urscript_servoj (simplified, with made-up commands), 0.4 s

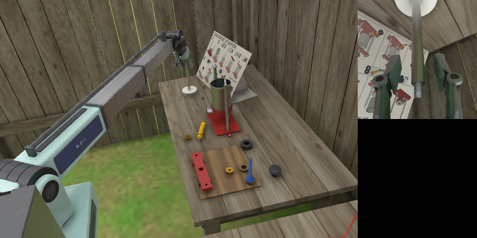R joints 31 89 291 291 -1 -64 3, 1019 -596 167, 35 -24 -91, 56 83 0, 45. Torso joints 656. Base. Camera -569 -367 936, 82 -7 -57, -17 -98 -13
servoj([0.5480, 1.5471, 0.291, 0.291, -0.0190, -1.1090, 0.0538])
rq_move(136)
set_torso([0.656])
set_base([0.000, 0.000, 0.0000])

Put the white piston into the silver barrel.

servoj([0.5479, 1.5396, 0.291, 0.291, -0.0195, -1.1011, 0.0546])
